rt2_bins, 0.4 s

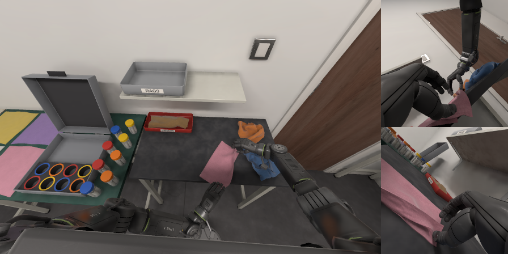R 537 -224 25, 25 47 -85, 40 75 53, 26, tips 13 19 104, 18 57 105, 4 57 105, -11 58 102, -23 59 92. L 316 -124 21, 69 -52 -50, -40 30 -87, 28, tips 12 -19 104, 18 -60 105, 3 -60 106, -11 -60 102, -23 -62 92. Base. Camera 129 3 709, 63 4 -78, 6 -100 0

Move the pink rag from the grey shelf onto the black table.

0 120 113 152 124 129 117 160 128 129 128 128 130 128 128 130 128 128 130 128 128 130 128 128 146 122 128 127 153 137 128 130 128 128 125 128 128 125 128 128 125 128 128 125 128 128 128 128
